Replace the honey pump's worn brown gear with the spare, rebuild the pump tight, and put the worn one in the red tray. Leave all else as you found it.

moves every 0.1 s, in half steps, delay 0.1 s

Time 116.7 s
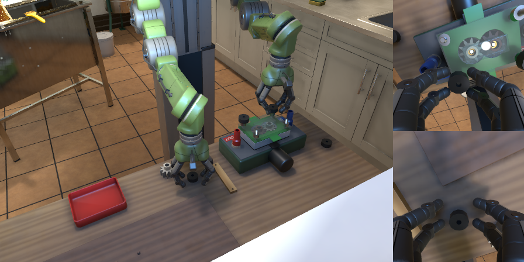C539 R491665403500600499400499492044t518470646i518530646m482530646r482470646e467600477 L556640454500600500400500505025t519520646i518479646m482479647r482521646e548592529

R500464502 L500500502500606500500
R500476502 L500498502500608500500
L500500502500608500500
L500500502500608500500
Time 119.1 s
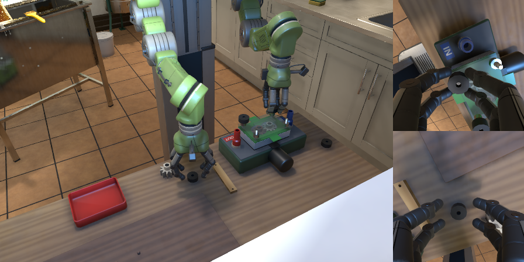C539 R491659403499600500400499492044t518470646i518530646m482530646r482470646e467598477 L556641453500600500489500401017t518516646i518483646m482484647r482517646e548606525

L500498504500530500500m500500499
L500498502500508500500m500503498r500498499
Lt500495498i500506498m500508497r500493497e497462514
Lt500494498i500507497m500510497r500492497e497464514
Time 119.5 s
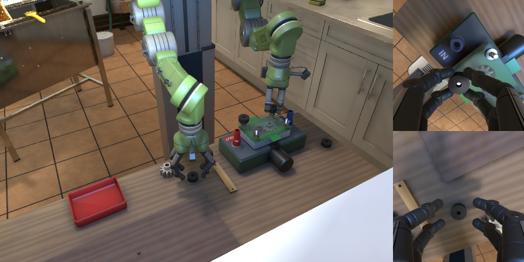C539 R491659403499600500400499492044t518470646i518530646m482530646r482470646e467598477 L556640454500600500476500403010t519513646i518487645m482486646r482514646e548606525

Lt500494498m500511497
Li500505498m500510497r500493498
R500498502500510498500t500504500i500496500m500496500r500504500 L500498502498490500500
R500498502500536498500r500505500 L500498502500466500500i500505498r500492497
R498498502500562500500t500504500m500496500 L498498504500438500500t499495498m500510496
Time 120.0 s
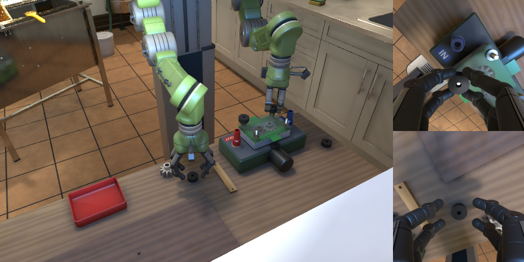C539 R492659403500600500400500504039t518473646i518528646m482528646r482473646e467598477 L556640454500600500487500401008t519513646i518489645m482487646r482513646e548605525

R498498502500586500500i500497500m500497500r500503500 L498498502500412500500i500505498m500511496
R500498502500600500500i500500501m500500501r500501500 L500498502500398500500t499494498i500506498r500491497
R500498502500606500500t500502500i500498500m500498500r500503500 L500498502500392500500t500493497i500507497m500513495r500490496
R500498502500606500500t500505499i500493498m500492498r500508498 L500498502500392500500t500492497i500508497
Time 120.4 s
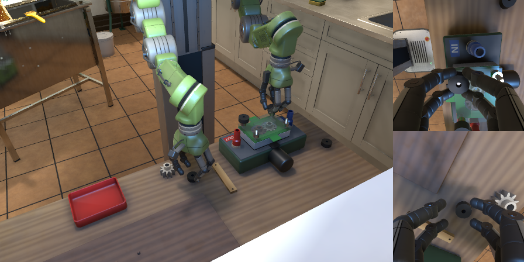C539 R491659403500600500427500568035t518475646i518526647m482526647r482475646e467601476 L556640454500600500556500417007t519512646i518489645m482487646r482512646e548601527

R500498502498606500500t501500500i500499500m500499500r500499500 L500498502500392500500r500490496
R500498502498608500500 L500498502500392500500
R500498502500608500500t500498501 L500498502500394500500
R500500502500606500500r500498501 L500498502500394500500
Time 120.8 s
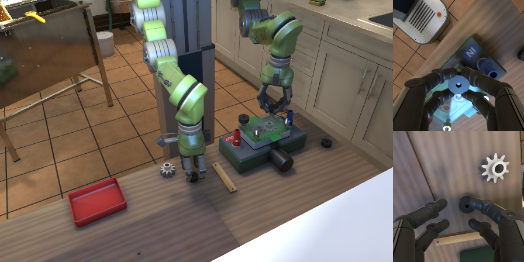C539 R491659403500600500498500600033t519475646i518524646m482524647r482475646e467604476 L556640454500600500598500483005t519511646i518490645m482487646r482512645e548596528

R500500502500606500500e502510498 L500498502500392500500e498468504
R500498502500608500500 L500498502500392500500e500478502
R500498502500608500500e502506496 L502498502500392500500t499495498i500506498m500512496r500491497e500498498
R500498504500606500500 L502498504500392500500t499496498r500492497
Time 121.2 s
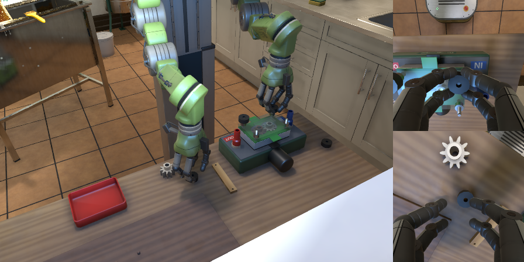C539 R491659403500600500570500571033t518475647i518525647m482525647r482475647e468607476 L556640454500600500581500559005t519511646i518490645m482487646r482512645e548593529

R500498502498606500500e500500498 L502498504500392500500i500505498m500511496e500496498
R500498502498608500500e498498500 L500498504500392500500i500504498m500510496r500493497e500502498
R500498504500608498500e500496500 L500498504500392500500t499497498r500494497e500506496
R500498504500606498500 L502498504500392500500t499496498r500493497
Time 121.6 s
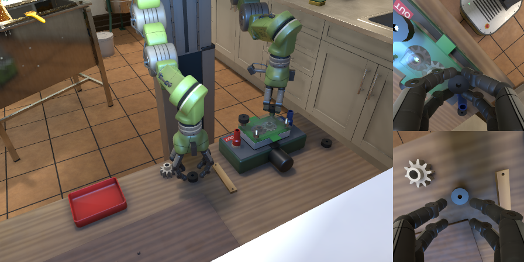C539 R491659403500600500600500498033t518475647i518525647m482525647r482475647e467607476 L556640453500600500513500599005t519511645i518489645m482487646r482512645e548593529

R500498502500606500500e500502498 L500498504500392500500t499495498i500506498m500512496r500492497e502500498
R500498502498600500500e502498498 L500498504500392500500t499494498i500507497m500513495r500490496e502504498
R502498502498584500500 L500498504500392502500e502502498
R500498502500560500500e502504498 L500498504500392502500i500507497e502500498
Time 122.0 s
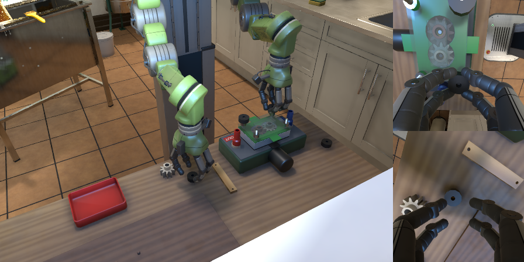C539 R491659403500600500574500433033t518475647i518525647m482525647r482475647e467607476 L556640453500600500437500578005t519511646i518490645m482487646r482512645e548593529

R500498504500530500500 L500498504500392500500e500502498
L500498504500392500500t499493497i500508497r500490496
L500498504500392500500t499494497i500507497
R500498502500500500500 L500498504500400500500t499495498i500506498m500512496r500491497
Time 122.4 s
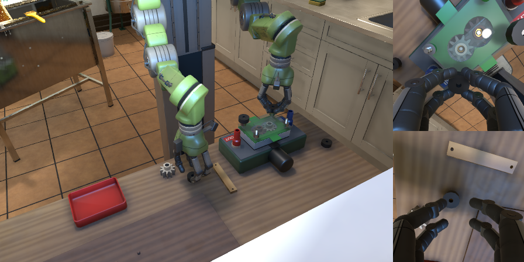C539 R491659403500600500564500423033t518475647i518525647m482525647r482475647e468608476 L556640453500600500400500508005t519511646i518490645m482487646r482512645e548591529

L500498504500416500500t500500499i500500499m500505498r500497499
L500498504498440500500t500507501i500493502m500496500r500505501
L500498504498470500500t499510501i500489502m500492500r500509501
L498498502500490500500t499510501i500489502m500492500r500509501
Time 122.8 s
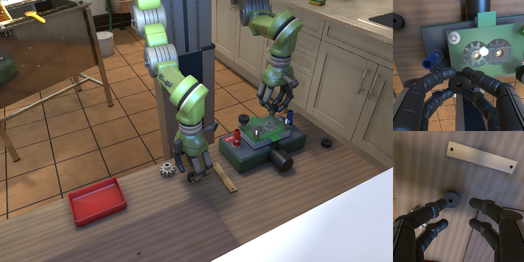C539 R492659403500600500564500423033t518475647i518525647m482525647r482475647e468608476 L556640454500600500407500464015t519516646i518485646m482484646r482515646e548588530

L498498502t499507500i500492501r500509500
Lt500502500i500497500m500498500r500503500
Re500498498 L500498502500512500500t500499500e500512498
L500498502500536500500i500501500r500499500
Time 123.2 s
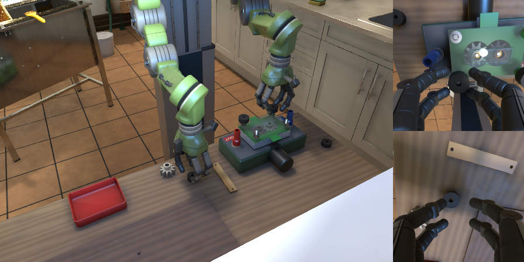C539 R491659403500600500564500423033t518475647i518525647m482525647r482475647e468607476 L556640454500600500406500466028t518522646i518478646m482479646r482522646e548588530

L500500502500562500500
L500500502500586500500
L500500502500602500500
L500498502500608500500
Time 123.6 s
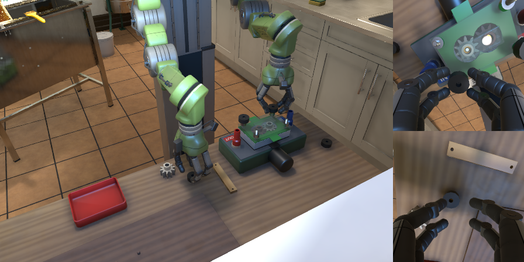C539 R491659403500600500564500423033t518475647i518525647m482525647r482475647e468607476 L556640454500600500403500525026t518521646i518479647m482479646r482521646e548591529

L500498502498608500500
L500500504498608500500
L500500504500606500500
L500498502500606500500
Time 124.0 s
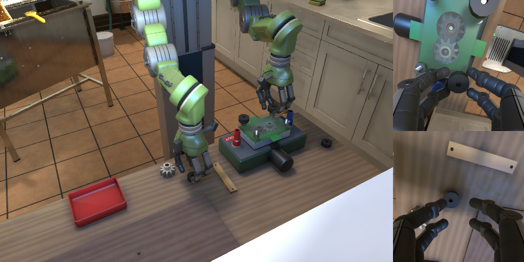C539 R491659403500600500564500423033t518475647i518525647m482525647r482475647e468607476 L556640454500600500451500587026t518521646i518479647m482479646r482521646e548595529

L500498502500608500500
L500500502500608500500
L500500502500608498500
L500498502500608498500e500506494
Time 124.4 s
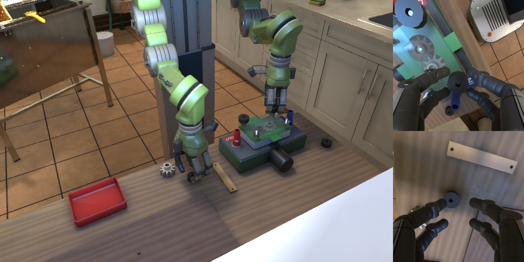C539 R491659403500600500564500423033t518475647i518525647m482525647r482475647e468607476 L556640454500600500529500596026t518521646i518479647m482479646r482521646e548598528

L498498502500608500500
L498500502500606500500e500502496
L500500502500606500500
L500498504500608500500e502500496
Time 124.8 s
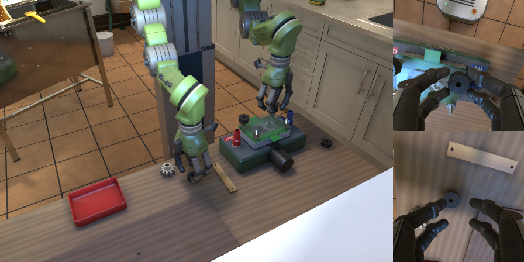C539 R491659403500600500564500423033t518475647i518525647m482525647r482475647e468607476 L556640454500600500589500546026t518521646i518479647m482479646r482521646e548599527

L500498502500608500500e500496500
Re500506498 L500500502500608498500e500496500
L500500502500608498500e500500498
L500498504500608500500e500500498
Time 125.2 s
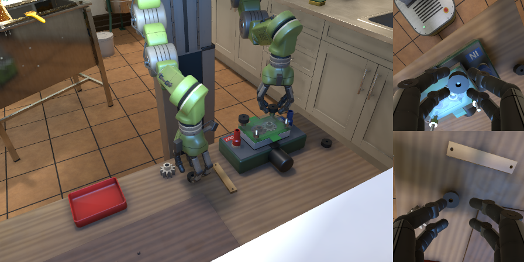C539 R491659403500600500564500423033t518475647i518525647m482525647r482475647e468608476 L556640454500600500594500467026t518521646i518479647m482479646r482521646e548599528

L500496502500608500500e500498498
L500500502500608500500e500500498
L500500502500608500500t500496500i500504500m500504500r500496500
L500498502500606500500t500495500i500505500e500504496
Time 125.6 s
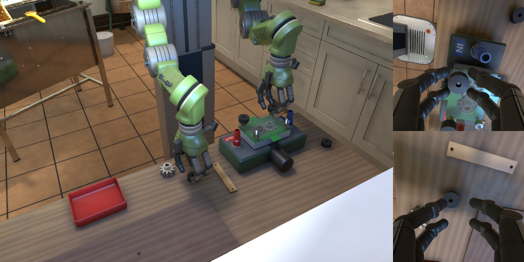C539 R491659403500600500564500423033t518475647i518525647m482525647r482475647e468608476 L556640454500600500541500409025t518520647i518480647m482479646r482521646e548599527

L500498502498600500500t500495500i500505500m500505500r500496500e500496502
L500500504500584500500t500495500i500505500m500505500r500496500
L498500504500560500500m500505500r500496500
L498498502500530500500t500499500m500502500r500498500
